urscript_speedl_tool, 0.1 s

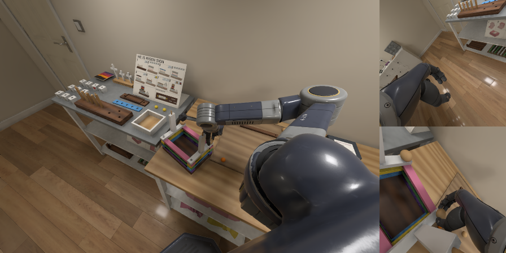R 96 529 417, 7 98 -18, 36 14 92, 22, tips 15 29 124, 24 65 125, 6 66 125, -10 42 56, -22 42 51. L -538 401 -20, 0 100 0, 70 0 -72, 32, tips 15 -23 124, 23 -70 125, 7 -70 125, -10 -40 66, -22 -39 59. Base. Head -34 46. Camera 651, 0 72 69, 100 0 0

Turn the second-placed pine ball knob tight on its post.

speedl(in_tool([-0.007, 0.005, 0.002, 0.25, 0.27, 1.95]), a=5) # right
rq_move(237) # right
set_thumb([0.000, 0.000, 0.000]) # right
set_index([0.000, 0.000, 0.000]) # right
set_middle([0.000, 0.000, 0.000]) # right
set_ring([0.000, 0.000, 0.000]) # right
set_little([0.000, 0.000, 0.000]) # right
speedl(in_tool([0.000, 0.000, 0.000, 0.00, 0.00, 0.00]), a=5) # left
rq_move(169) # left
set_thumb([0.000, 0.000, 0.000]) # left
set_index([0.000, 0.000, 0.000]) # left
set_middle([0.000, 0.000, 0.000]) # left
set_ring([0.000, 0.000, 0.000]) # left
set_little([0.000, 0.000, 0.000]) # left
set_base([0.000, 0.000, 0.00])
set_head([0.00, 0.00])
